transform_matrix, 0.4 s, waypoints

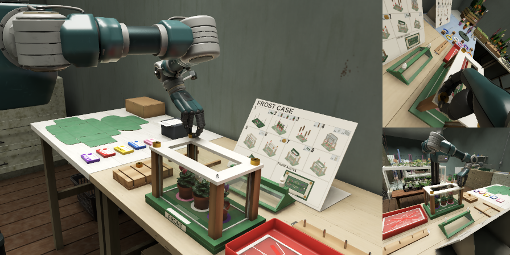R 537 -44 213, 1 0 -100, 7 -100 0, 17, tips 15 31 124, 24 62 125, 6 64 125, -10 43 56, -22 41 51. Base. Camera -140 -849 565, 61 73 -30, 77 -64 1
matrix: 0.997 0.073 0.010 0.537 0.074 -0.997 0.000 -0.044 0.010 0.001 -1.000 0.213; gripper: 0.017; thumb: 0.015 0.031 0.124; index: 0.024 0.062 0.125; middle: 0.006 0.064 0.125; ring: -0.010 0.043 0.056; little: -0.022 0.041 0.051
base: 0.000 0.000 0.000

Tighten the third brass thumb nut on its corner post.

matrix: 0.703 -0.711 0.001 0.535 -0.711 -0.703 -0.002 -0.045 0.002 0.000 -1.000 0.213; gripper: 0.002; thumb: 0.017 0.054 0.116; index: 0.022 0.054 0.122; middle: 0.006 0.055 0.121; little: -0.021 0.041 0.051
